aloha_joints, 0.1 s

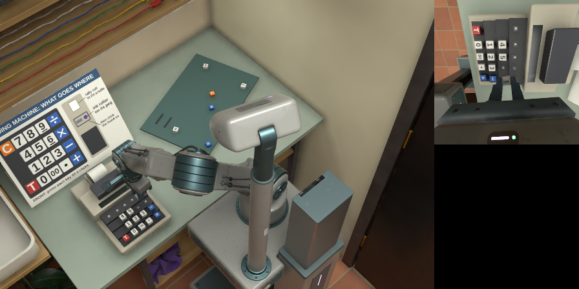R joints -99 36 -68 126 47 49 87, 338 276 114, 0 0 -100, 100 8 0, 18. Torso joints 539. Base. Camera -530 623 1674, 45 -35 -82, -65 -76 -3
[-1.730, 0.634, -1.180, 2.196, 0.814, 0.855, 1.518, 0.16, 0.539, 0.000, 0.000, 0.000]

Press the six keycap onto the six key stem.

[-1.757, 0.667, -1.168, 2.182, 0.846, 0.861, 1.612, 0.08, 0.539, 0.000, 0.000, 0.000]
